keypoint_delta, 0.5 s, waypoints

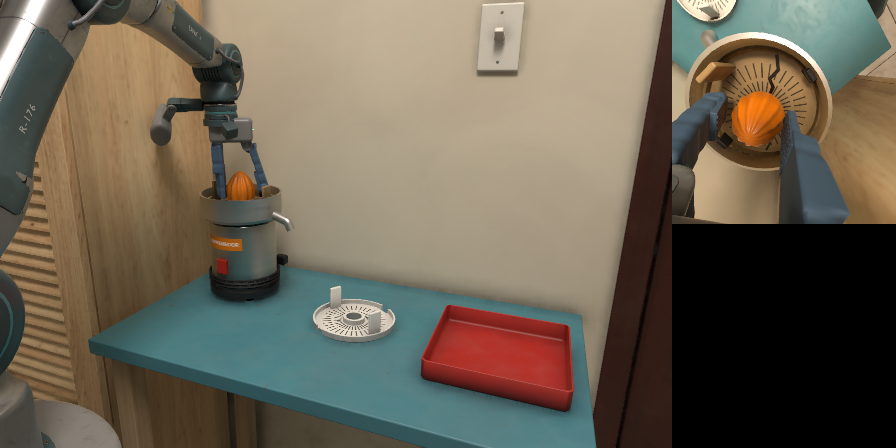R -223 224 996, 1 100 0, -99 1 -13, 66. Camera 439, 0 28 96, 100 0 0

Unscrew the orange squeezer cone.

R504500494476499511521499490
